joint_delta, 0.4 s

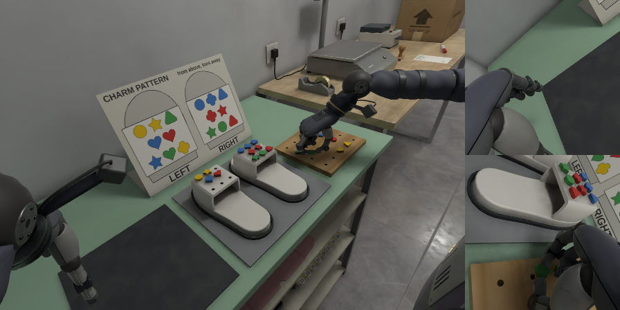R joints 69 73 -69 113 95 -56 -18, 485 -256 32, 2 2 -100, 59 81 2, 6, tips 18 31 106, 18 62 109, 7 43 67, -9 41 60, -21 40 54. L joints 95 80 -72 119 79 -81 40, 482 356 174, 0 0 -100, -100 -2 0, 96, tips 15 12 123, 21 -103 125, 4 -106 126, -13 -107 121, -28 -104 102. Torso joints 597. Camera 158 303 491, 64 -50 -58, -67 -74 -10

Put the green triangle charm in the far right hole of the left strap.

R593409495478488431587496t500502499i501496498m500501499r499501499l500500500 L501499501499501499499500t500499500i500499500m500500500r500500500l500500500 T499
